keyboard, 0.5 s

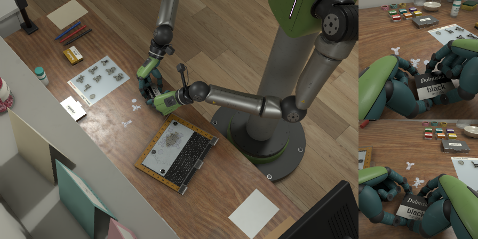R -69 1457 919, 25 83 -49, -90 1 -44, 28, tips 14 18 124, 15 78 125, 6 44 63, -10 41 57, -22 41 52. L -57 1467 893, -32 80 50, 85 2 52, 30, tips 20 -17 124, 18 -77 125, 6 -45 62, -10 -44 56, -22 -42 51. Camera 1479, 2 88 48, 100 -2 0

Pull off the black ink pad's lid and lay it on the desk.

R> a2 r12 w4 x15 ring 0 1 -1 little 0 1 -1 L> x15
